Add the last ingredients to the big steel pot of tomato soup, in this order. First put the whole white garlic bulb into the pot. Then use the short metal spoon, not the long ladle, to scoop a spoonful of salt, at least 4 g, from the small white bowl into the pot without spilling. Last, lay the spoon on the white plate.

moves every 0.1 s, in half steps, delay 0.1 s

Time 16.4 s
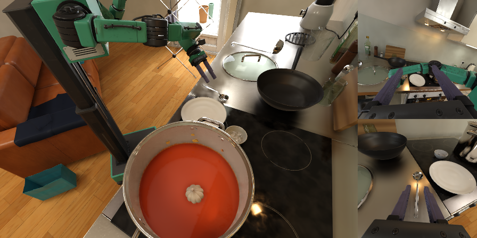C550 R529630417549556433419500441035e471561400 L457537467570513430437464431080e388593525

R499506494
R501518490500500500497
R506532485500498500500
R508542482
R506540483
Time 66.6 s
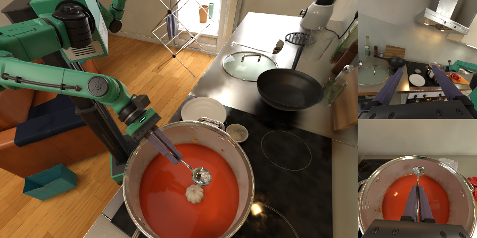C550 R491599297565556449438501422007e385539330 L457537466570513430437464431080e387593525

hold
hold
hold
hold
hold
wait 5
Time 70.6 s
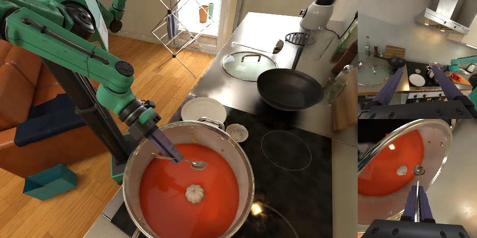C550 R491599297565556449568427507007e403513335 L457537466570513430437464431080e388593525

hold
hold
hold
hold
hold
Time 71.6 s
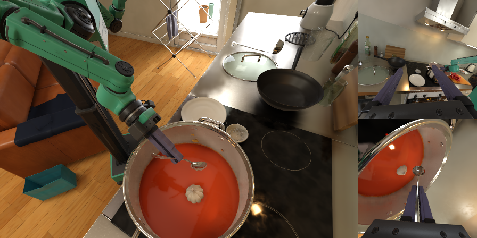C550 R491599297565556449568427507007e403513335 L457537466570513430437464431080e388593525

hold
hold
hold
hold
hold
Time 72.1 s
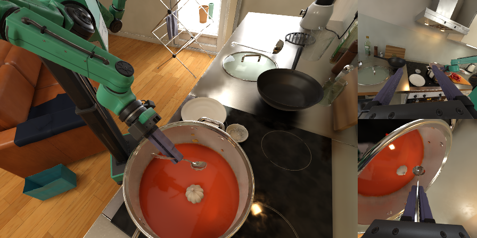C550 R491599297565556449568427507007e403513335 L457537466570513430437464431080e388593525

hold
hold
hold
hold
hold
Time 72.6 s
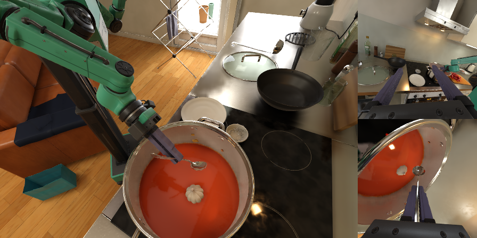C550 R491599297565556449568427507007e403513335 L457537466570513430437464431080e388593525

hold
hold
hold
hold
hold
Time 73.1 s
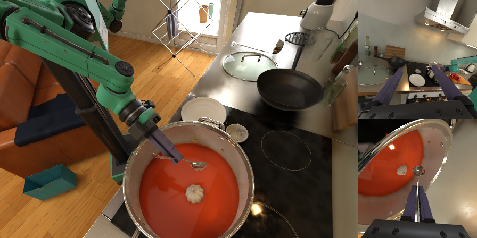C550 R491599297565556449568427507007e403513335 L457537466570513430437464431080e388593525

hold
hold
hold
hold
hold
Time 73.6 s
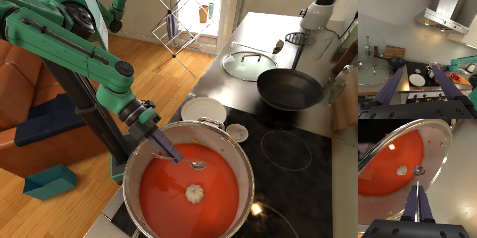C550 R491599297565556449568427507007e403513335 L457537466570513430437464431080e388593525

hold
hold
hold
hold
hold
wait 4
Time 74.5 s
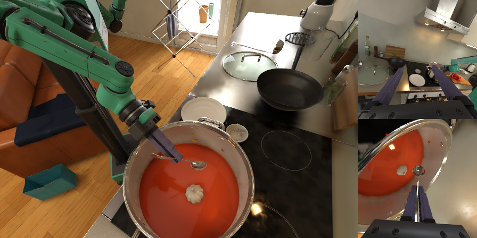C550 R491599297565556449568427507007e403513335 L457537466570513430437464431080e388593525

hold
hold
hold
hold
hold
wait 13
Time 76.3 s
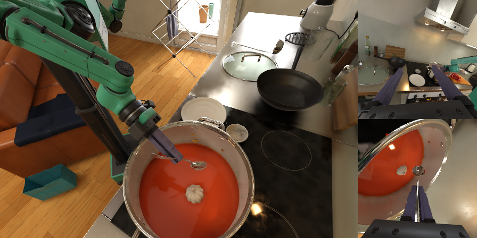C550 R491599297565556449568427507007e403513335 L457537466570513430437464431080e388593525

hold
hold
hold
hold
hold
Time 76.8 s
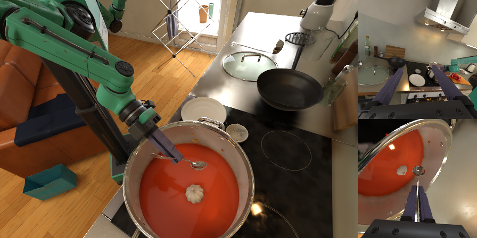C550 R491599297565556449568427507007e403513335 L457537466570513430437464431080e388593525

hold
hold
hold
hold
hold
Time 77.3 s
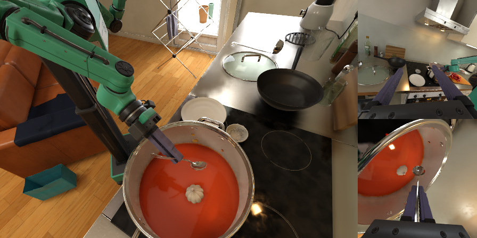C550 R491599297565556449568427507007e403513335 L457537466570513430437464431080e388593525

hold
hold
R498498501530526476500
R498498501561552453500
R496498500569560443500
R496498500569560443500
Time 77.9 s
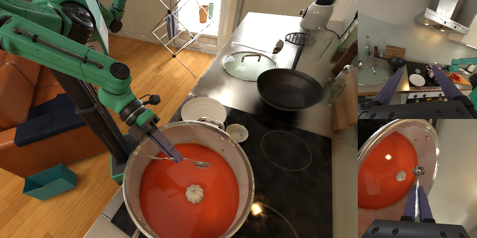C550 R491599297565555448534418454007e396520332 L457537466570513430437464431080e388593525

R498498501572560444500
R499496503567556447500
R502490512542536465500
R505480525519516485500
R511468549514508492500
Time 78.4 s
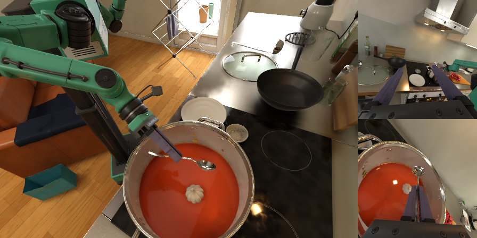C550 R492597299565556449488441420007e388531330 L457537466570513430437464431080e388593525

R519460572517510489500
R524464589518512488500
R528474599518512488500
R530486604517512489500
R530496604517510489500
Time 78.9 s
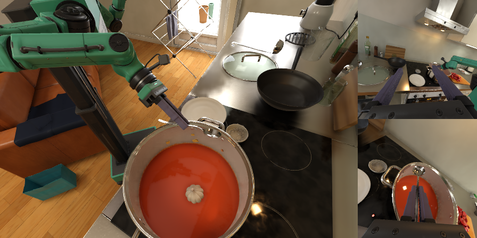C550 R499590323565558451473457414007e395536327 L457537466570513430437464431080e388593525

R530506604517510490500
R529518603517512490500
R527534597518512488500
R524550592518512488500
R522562584518510488500
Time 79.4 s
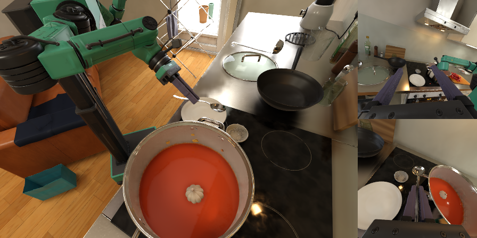C550 R508599353566559454459477412007e422544324 L458537466570513430437464431080e388593525

R519572576519510489500
R516582566517510490500
R513586561517510490500
R512582555516510491500
R510574547514508492500
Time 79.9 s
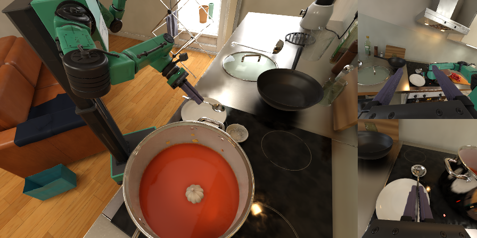C550 R513621369567560456448495414007e444556333 L458537466570513430437464431080e388593525

R505556534510506492500e538526531
R503532521506504494500
R500512509
hold
R497498499
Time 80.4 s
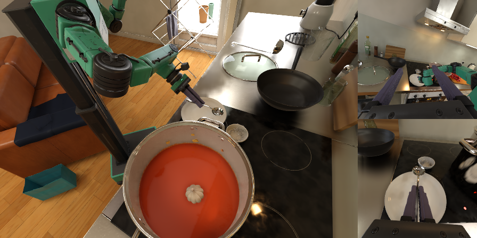C550 R514628373568559457446500416007e450560338 L457537466570513430437464431080e387593525

hold
hold
hold
R497498499
hold
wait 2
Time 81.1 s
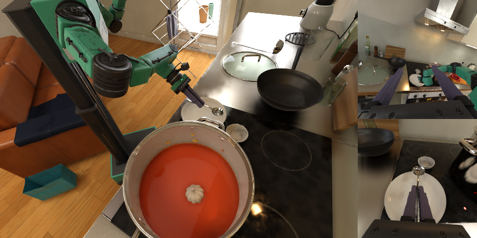C550 R514628373568559457446500416007e450560338 L457537466570513430437464431080e387593525

hold
hold
hold
hold
hold
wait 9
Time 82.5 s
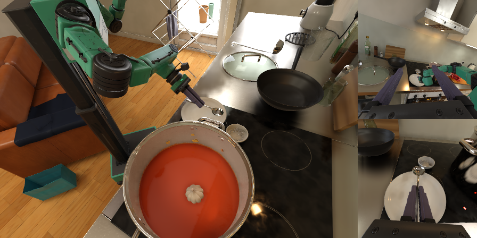C550 R514628373568559457446500416007e450560338 L457537466570513430437464431080e387593525

hold
R497508499
R497522499
R497534499502500499500
R498538501e518502515
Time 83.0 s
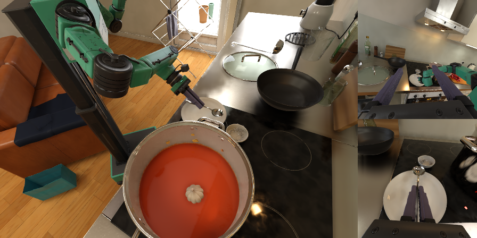C550 R513633373568559457446500416007e450562339 L457537466570513430437464431080e387593525

R498530501e519496514
R500518500501500502522e513496511
R497510499e506500506
R497502499500500500500e504498503
hold
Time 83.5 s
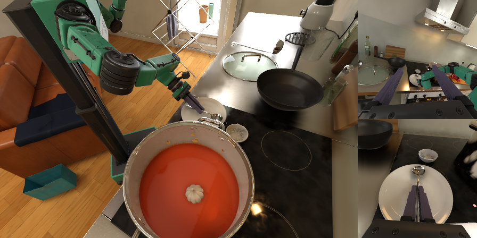C550 R514638373568560457446500416028e454561342 L457537467570513430437464431080e387593525

R497498499
hold
hold
hold
hold
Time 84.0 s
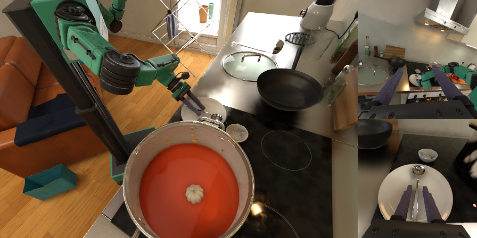C550 R514638373568560457446500416029e454561342 L457537466570513430437464431080e387593525

hold
hold
hold
hold
hold
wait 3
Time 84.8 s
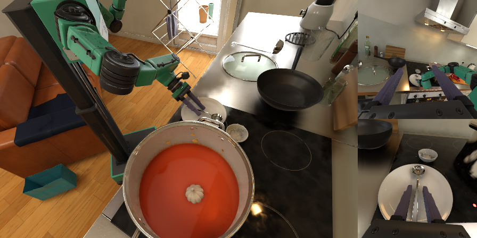C550 R514638373568560457446500416029e454561342 L457537466570513430437464431080e387593525

R497488502
R495474503500500500505
R490456503
R487440505500500500527
R481426511
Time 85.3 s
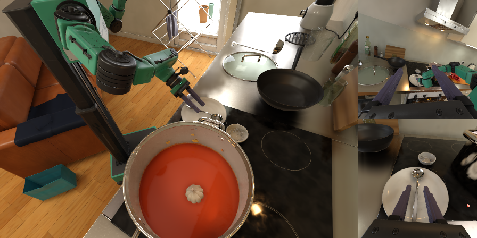C550 R511627374568560458447500415056e451558339 L457537466570513430437464431080e387593525

R477418513500500500518
R476418514
R477426513499500498506
R484446509
R491466505
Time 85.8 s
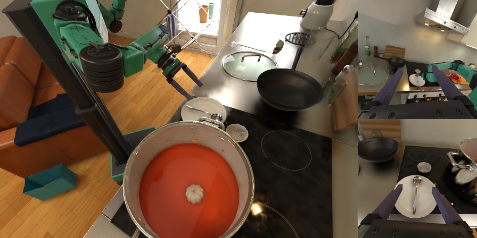C550 R506610378568560458447501415080e448553335 L457537466570513430437464431080e387593525

R495484503
hold
hold
hold
hold
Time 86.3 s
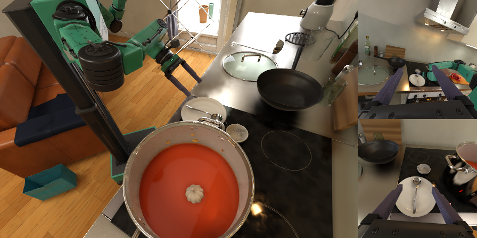C550 R506608378568560457447500415080e448553335 L457537466570513430437464431080e387593525

hold
hold
hold
hold
hold
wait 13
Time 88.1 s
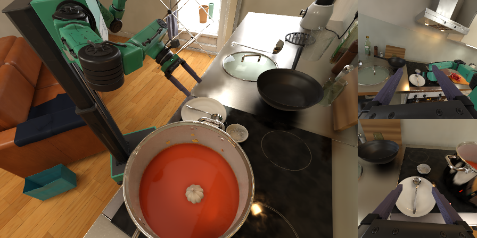C550 R506608378568560458447500415080e448553336 L457537466570513430437464431080e387593525

hold
hold
hold
hold
hold
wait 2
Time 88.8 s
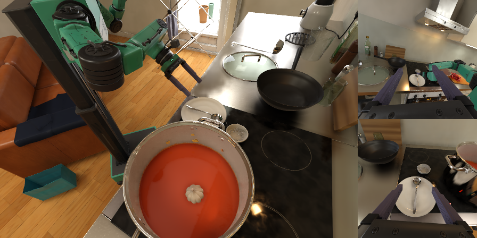C550 R506608378568560458447500415080e448553336 L457537466570513430437464431080e387593525

hold
hold
hold
hold
hold
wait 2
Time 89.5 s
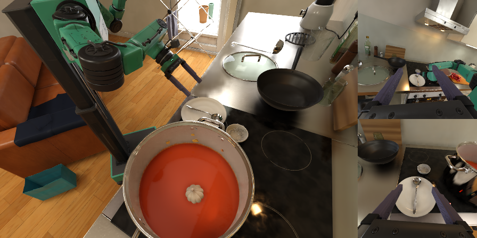C550 R506608378568560458447500415080e448553336 L457537466570513430437464431080e387593525

hold
hold
hold
hold
hold
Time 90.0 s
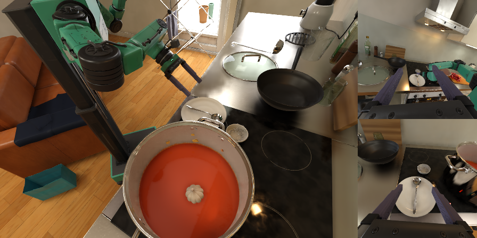C550 R506608378568560458447500415080e448553336 L457537466570513430437464431080e387593525

done
